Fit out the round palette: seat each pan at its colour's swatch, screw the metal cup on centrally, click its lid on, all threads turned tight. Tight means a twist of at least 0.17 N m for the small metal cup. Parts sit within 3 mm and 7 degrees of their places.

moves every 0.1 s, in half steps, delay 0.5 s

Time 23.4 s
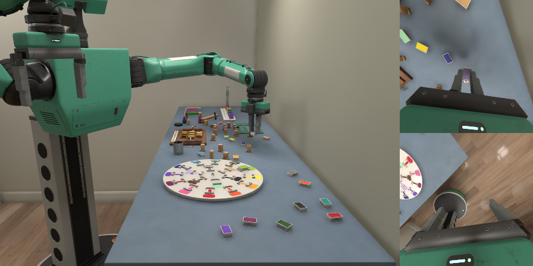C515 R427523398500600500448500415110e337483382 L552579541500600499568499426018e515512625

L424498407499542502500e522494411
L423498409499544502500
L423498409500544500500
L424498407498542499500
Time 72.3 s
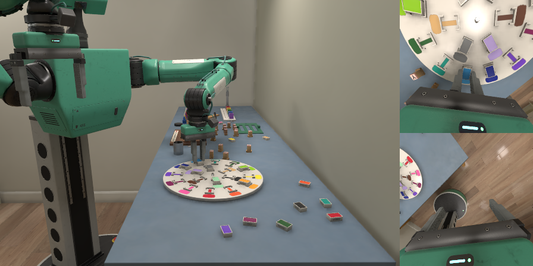C515 R427524398500600500448500415110e337484382 L498591495501600499408500460018e527517581

hold
hold
L499484502
L500468506
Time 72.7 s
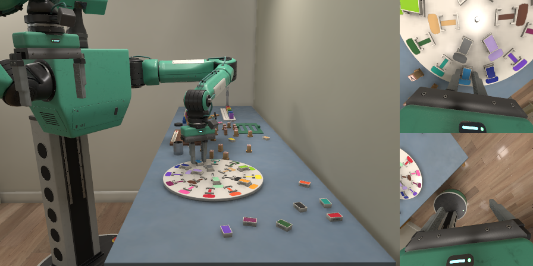C515 R427524398500600500448500415110e337484382 L498592495501600499408501460029e527517581

L509454521
L519448543500498500500
L534464577e489480586
L547482605499498502500e480490620
L552494617499496502500
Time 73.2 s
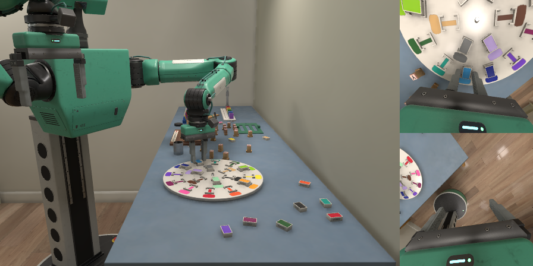C515 R427524398500600500448500415110e337484382 L498590495501600499408500460029e527517582

L553498618
L553500615503498500500
L553498613501496498500
L553498615500496500500
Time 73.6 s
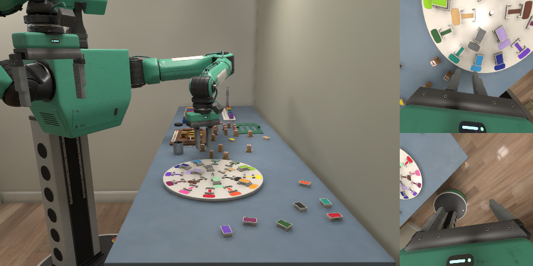C515 R427524398500600500448500415110e337484382 L504581507501600499409500459029e526512594

L552500617
L552500614500496500500
L551500608
L543502596501498498500
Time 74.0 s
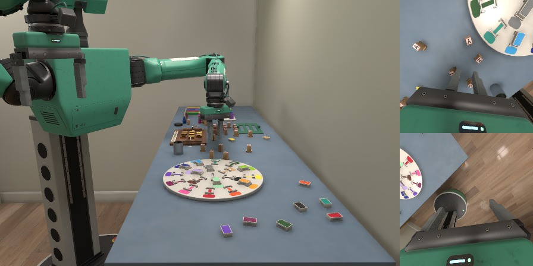C515 R427524398500600500448500415110e337483382 L518581536501600498410500457029e513514629

L537504580
L527508558501498498500
L517512536
L507516517
